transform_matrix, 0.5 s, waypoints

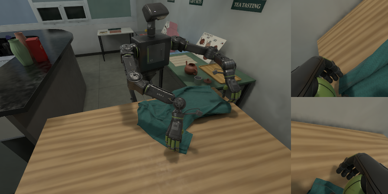R 708 -207 848, 20 6 -98, 57 -82 7, 45, tips 15 17 124, 21 77 126, 4 77 125, -13 77 122, -28 79 109. L 607 268 911, 0 0 -100, -98 21 0, 40, tips 15 -19 124, 21 -74 125, 4 -74 125, -12 -75 122, -28 -78 109. Base. Camera 979 -520 1488, -70 33 -63, 45 89 -3
right matrix: 0.796 0.570 0.205 0.708 0.570 -0.819 0.064 -0.207 0.204 0.066 -0.977 0.848; gripper: 0.045; thumb: 0.015 0.017 0.124; index: 0.021 0.077 0.126; middle: 0.004 0.077 0.125; ring: -0.013 0.077 0.122; little: -0.028 0.079 0.109
left matrix: -0.215 -0.977 -0.001 0.607 -0.977 0.215 0.004 0.268 -0.004 0.002 -1.000 0.911; gripper: 0.040; thumb: 0.015 -0.019 0.124; index: 0.021 -0.074 0.125; middle: 0.004 -0.074 0.125; ring: -0.012 -0.075 0.122; little: -0.028 -0.078 0.109
base: 0.000 0.000 0.000

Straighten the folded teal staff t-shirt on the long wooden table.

right matrix: 0.795 0.570 0.206 0.711 0.571 -0.819 0.064 -0.205 0.205 0.067 -0.976 0.818; index: 0.021 0.077 0.125
left matrix: -0.214 -0.977 0.000 0.614 -0.977 0.214 0.004 0.267 -0.004 0.001 -1.000 0.881; little: -0.028 -0.077 0.109
